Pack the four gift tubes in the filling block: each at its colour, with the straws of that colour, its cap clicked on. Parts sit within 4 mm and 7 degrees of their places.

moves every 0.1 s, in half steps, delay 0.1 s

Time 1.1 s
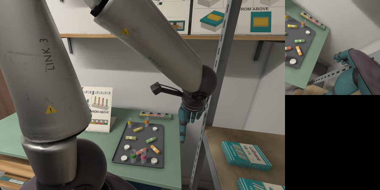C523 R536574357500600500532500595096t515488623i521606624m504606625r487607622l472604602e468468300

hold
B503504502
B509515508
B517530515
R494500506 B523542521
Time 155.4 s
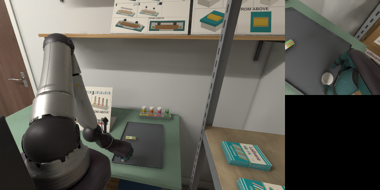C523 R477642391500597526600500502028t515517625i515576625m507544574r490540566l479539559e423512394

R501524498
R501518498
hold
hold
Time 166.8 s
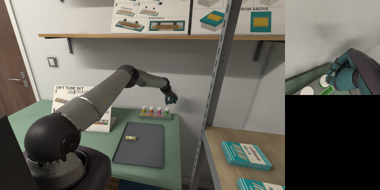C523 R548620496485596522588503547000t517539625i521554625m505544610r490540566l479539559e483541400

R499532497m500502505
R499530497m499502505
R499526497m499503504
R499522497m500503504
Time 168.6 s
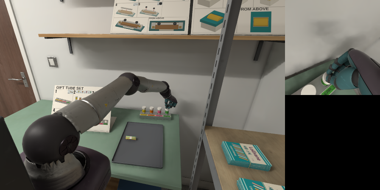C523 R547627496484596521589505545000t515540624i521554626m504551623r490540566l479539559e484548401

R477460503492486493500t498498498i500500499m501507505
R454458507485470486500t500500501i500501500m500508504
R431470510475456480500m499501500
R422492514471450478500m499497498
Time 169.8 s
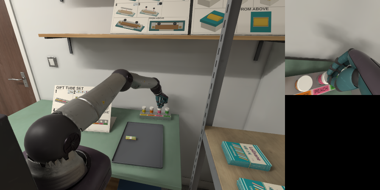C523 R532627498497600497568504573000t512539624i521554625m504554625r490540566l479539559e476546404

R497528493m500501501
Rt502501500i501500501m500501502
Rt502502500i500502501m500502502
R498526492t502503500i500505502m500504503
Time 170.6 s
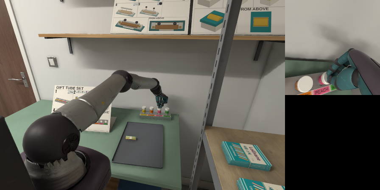C523 R532627498498600497568503573000t515542624i521555625m504554625r490540566l479539559e476547404

Rt501496501i500500501m500501500
Rt500493501i500498500m501501501
R500516493t500491502i500496500m501502501
R502498492t500491502i500500501m501503502
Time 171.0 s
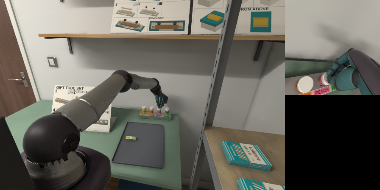C523 R532627499498600498568503573000t515539624i521551624m505552624r490540566l479539559e476547404

R497480493i501504502m500506503
R489464496t500495502i501508502m499507504
R468458499t501503500i501507501m498505502
R442464503t501506499i500501500m499498499
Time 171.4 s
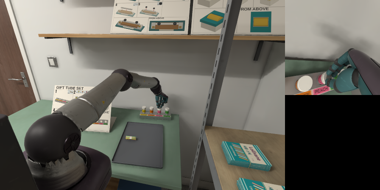C523 R531623498497600496568505573010t515533626i522557626m504559628r490540566l479539559e475542404

R426484502t501506498i499498499m500496498
R425502504i499497499m501496498
R442516503i500498499
R467524501m500499499
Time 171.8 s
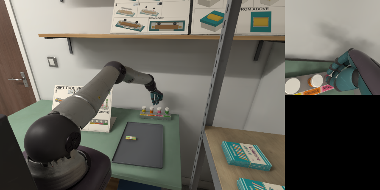C523 R519622499497600496568505573001t516539624i521555625m504555626r490540566l479539559e466536405

R487526499
R499524497
R499522497
R500522496
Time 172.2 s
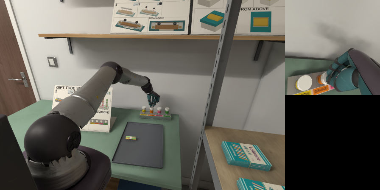C523 R517626500497600496568505573001t516539624i521554625m504555625r490540566l479539559e465539406

R499522495
R497526493i499501501m500500501
R497528493t499501500
Rt499502500i499503501m501502503
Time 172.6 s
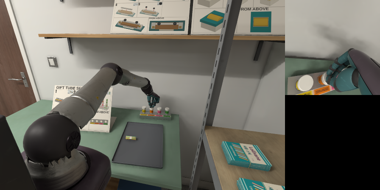C523 R517627500497600498568503573000t515538624i520553625m504553625r490540566l479539559e465540406

Rt499503501i500504502m501504503
Rt499504500i501506502m501505503
R501528491i502507502m500507503
hold
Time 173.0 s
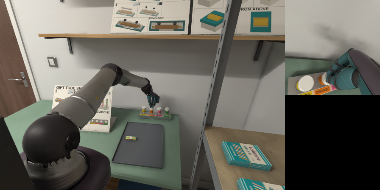C523 R517627500497600498568503573000t515540625i520554626m505553625r490540566l479539559e466540406

hold
hold
Rt499498499i500499499m499500500
R501524491t498497498i499499499m498500499
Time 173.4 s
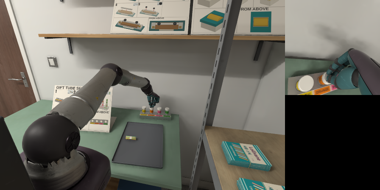C523 R517627500497600498568503573000t515541625i521555626m505554625r490540566l479539559e465540406

R501506494t498496498i499499499
R500488493t498498498m498502500
R492470493t499500500i500502501m500504502
R476458497t501502501i501503502m501503502
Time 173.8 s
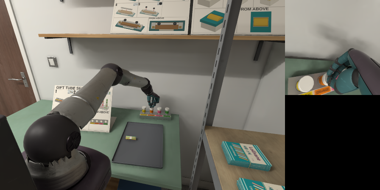C523 R517626500497600496568505573002t513537623i520554625m502555625r490540566l479539559e465538406

R451460503i501501501m502500501
R432478504t501502501m501498499
R427498505
R439510505
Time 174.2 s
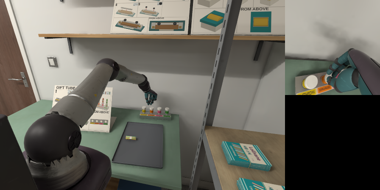C523 R509621500497600496568505573001t514539624i521555626m504555625r490540566l479539559e458533406

R461522502
R482526499
R495526497
R500522496
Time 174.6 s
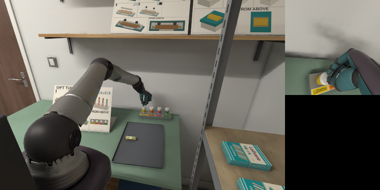C523 R502625501497600496568505573000t514539624i521555626m504555625r490540566l479539559e455535407

R500522496
R500522496
R499526495i499501500
R500528493m500500501
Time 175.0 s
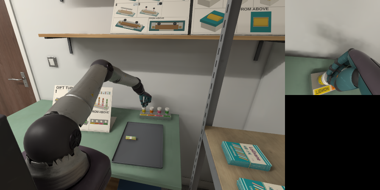C523 R502627501497600497568504573000t514539624i521553625m504554624r490540566l479539559e455536407

R500528493i499502500
Rt501501500i500503500m500501502
Rt502501500i501504501m500502503
Rt503502500i502504502m500504503
